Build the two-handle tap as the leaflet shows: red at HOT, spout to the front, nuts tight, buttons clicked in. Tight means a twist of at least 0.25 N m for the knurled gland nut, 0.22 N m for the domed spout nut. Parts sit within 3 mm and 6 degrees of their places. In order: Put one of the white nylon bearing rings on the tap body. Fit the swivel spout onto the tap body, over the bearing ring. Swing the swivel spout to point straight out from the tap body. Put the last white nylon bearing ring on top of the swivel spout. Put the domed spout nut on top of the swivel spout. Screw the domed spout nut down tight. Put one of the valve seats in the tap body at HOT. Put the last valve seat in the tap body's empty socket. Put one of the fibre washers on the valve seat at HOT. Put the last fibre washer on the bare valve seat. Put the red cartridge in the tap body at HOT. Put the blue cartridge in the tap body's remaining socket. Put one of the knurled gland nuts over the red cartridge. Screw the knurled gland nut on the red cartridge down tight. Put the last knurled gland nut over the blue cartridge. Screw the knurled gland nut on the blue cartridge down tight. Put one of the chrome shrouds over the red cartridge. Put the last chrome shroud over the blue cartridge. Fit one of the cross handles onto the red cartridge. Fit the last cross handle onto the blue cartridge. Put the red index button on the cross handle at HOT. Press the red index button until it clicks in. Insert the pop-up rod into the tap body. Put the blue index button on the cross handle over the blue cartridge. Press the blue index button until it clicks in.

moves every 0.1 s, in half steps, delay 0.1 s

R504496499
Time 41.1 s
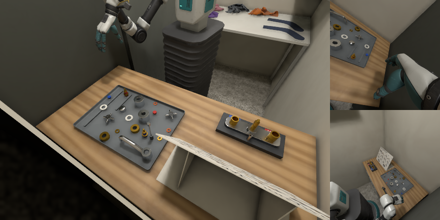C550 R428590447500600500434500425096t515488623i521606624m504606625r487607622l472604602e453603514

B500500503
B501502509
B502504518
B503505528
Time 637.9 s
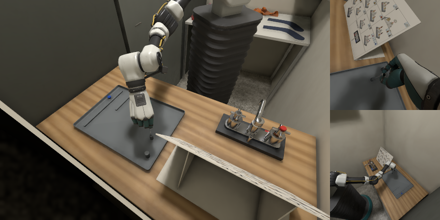C550 R482614337500600500524500403002t515534624i516558626m507543570r491540562l479539556e500563437

R502444506m500500497r500500497l500500498
R516442503500498500500m500500497l500501498
R540444501500492500500t501509497m500500497r500501497l500501498
R570454499500484500500
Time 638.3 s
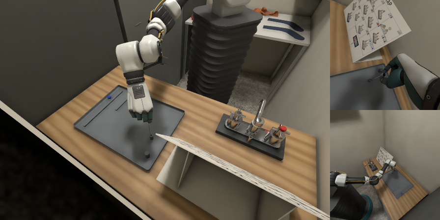C550 R482605337500600500525500403002t515534624i516558625m507544566r491540559l479540554e496560438

R596470496500478500500m500501498l500501498
R614482494500474500500m500501498r499501499
R616484493500474500500
R616486493500474500500
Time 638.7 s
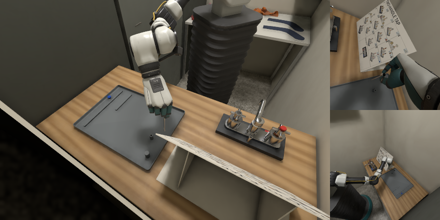C550 R503598336500600500540500408002t515534624i516558625m507545563r490541557l478541551e502564435

R616486493500474500500r500502499
R616486493502474499500
R614484494501474497500
R616484493499474498500
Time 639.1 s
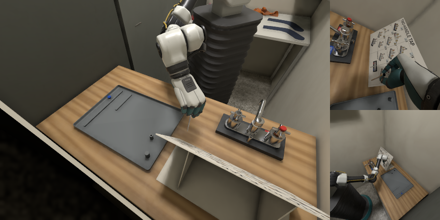C550 R523596334500600500554500416002t515534624i516558625m507545563r490543556l478541551e512568431

R614486494500474500500
R616486493500474500500
R614486494500474500500
R616484493500474500500
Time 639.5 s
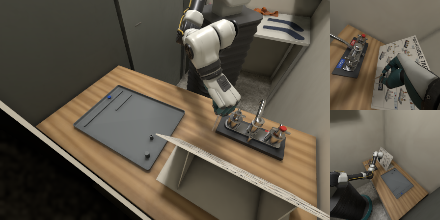C550 R546594332500600500568500427002t515534624i516558625m507545563r490543556l478541551e528571424

R614484494500474500500
R613486495498476501500
R607486496498476501500
R586494497500482500500
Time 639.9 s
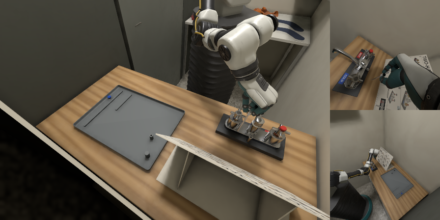C550 R569592330500600500580500440002t515534624i516558625m507545563r490543556l478541551e546568418

R549506500500490500500
R520514502500496500500
R507510502499498498500
R503504501
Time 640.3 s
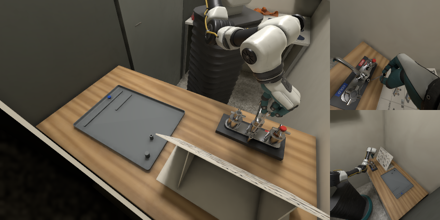C550 R581593330500600501585501448002t515534624i516558625m507545563r490543556l478541551e555566416

hold
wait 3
R501496504
hold
hold
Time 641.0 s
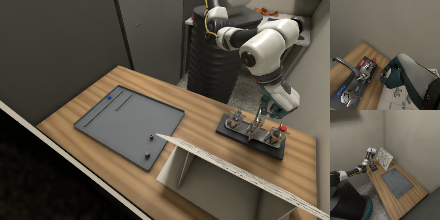C550 R581594329501600500586500448002t515534624i516558625m507545563r490543556l478541551e555566416

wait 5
R499496503
hold
hold
hold
R504510505
R504524505499500503500
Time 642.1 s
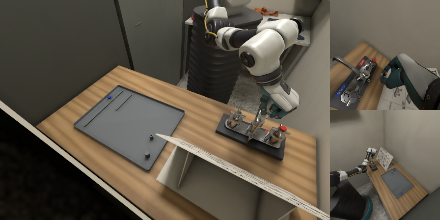C550 R581594329501600500586500448002t515534624i516558625m507545563r490543556l478541551e555566416

R504534505
R504528505
R503516503
hold
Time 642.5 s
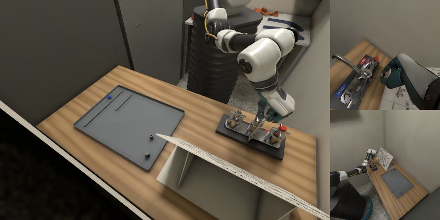C550 R582601330500600500586500448002t515534624i516558625m507545563r490543556l478541551e556568418

hold
hold
R501498504
R501502504
R501506504500498500500
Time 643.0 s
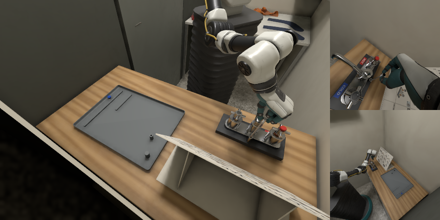C550 R582602330500600500586500448002t515534624i516558625m507545563r490543556l478541551e556568418

R501506504
R501506504
R501506504
R501506504
